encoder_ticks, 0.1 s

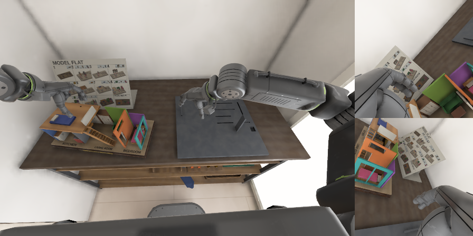R joints 83 51 -83 126 67 -61 33, 458 -76 265, 3 0 -100, 70 72 3, 81, tips 13 -11 103, 20 90 104, 5 90 106, -8 34 55, -18 33 49. L joints 108 86 -95 129 78 -69 36, 442 312 328, 0 0 -100, -99 17 0, 60, tips 13 -3 105, 20 -75 105, 5 -75 105, -8 -33 56, -18 -33 50. Torso joints 760. Base. Camera 128 -3 643, 61 -4 -79, -6 -100 0
2997,2623,1108,3478,2805,1349,2427,81,13,-11,103,20,90,104,5,90,106,-8,34,55,-18,33,49,3275,3030,972,3513,2939,1266,2452,60,13,-3,105,20,-75,105,5,-75,105,-8,-33,56,-18,-33,50,760,0,0,2048

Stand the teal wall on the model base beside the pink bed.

3014,2759,1140,3527,2842,1313,2462,81,13,-11,103,20,90,104,5,90,106,-8,34,55,-18,33,49,3275,3030,972,3513,2939,1266,2453,60,13,-3,105,20,-75,105,5,-75,106,-8,-33,56,-18,-32,50,760,0,0,2048
